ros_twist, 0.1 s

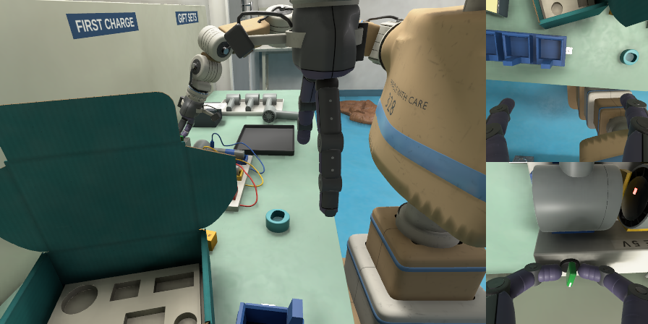R 623 -280 78, 45 -1 -89, 15 99 7, 17, tips 0 -13 128, 0 20 133. L 319 240 273, 0 0 -100, 0 -100 0, 126, tips 0 75 146, 0 -74 147. Base. Camera 377 517 419, 6 -88 -47, -100 -4 -5

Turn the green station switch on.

right_twist: {linear: {x: -0.007, y: -0.003, z: 0.000}, angular: {x: 0.30, y: 0.02, z: -1.08}}
right_gripper: {position: 0.000}
right_thumb: {thumb_x: 0.000, thumb_y: 0.000, thumb_z: 0.000}
right_index: {index_x: 0.000, index_y: 0.000, index_z: 0.000}
left_twist: {linear: {x: 0.000, y: 0.000, z: 0.000}, angular: {x: 0.00, y: 0.00, z: 0.00}}
left_gripper: {position: 0.126}
left_thumb: {thumb_x: 0.000, thumb_y: 0.000, thumb_z: 0.000}
left_index: {index_x: 0.000, index_y: 0.000, index_z: 0.000}
cmd_vel: {linear: {x: 0.000, y: 0.000}, angular: {z: 0.00}}
